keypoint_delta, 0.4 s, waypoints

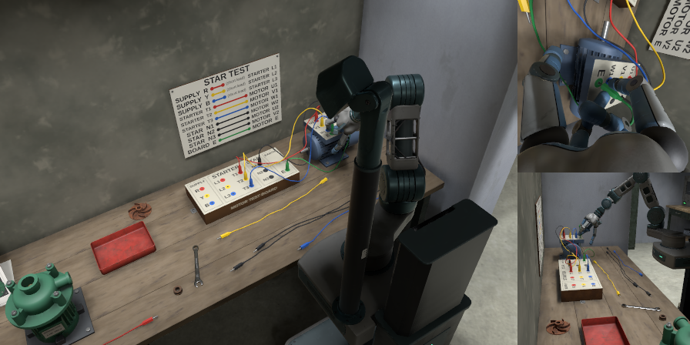R 236 1070 1424, -36 75 55, 11 -56 82, 51, tips 0 -94 157, 24 0 161, 0 -24 98, 2 0 148. Base. Camera 2006, -4 67 74, 100 7 0

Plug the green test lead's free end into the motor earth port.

R509501509490501486473501487t500500500i482500492m500500500r509500494 B500500500
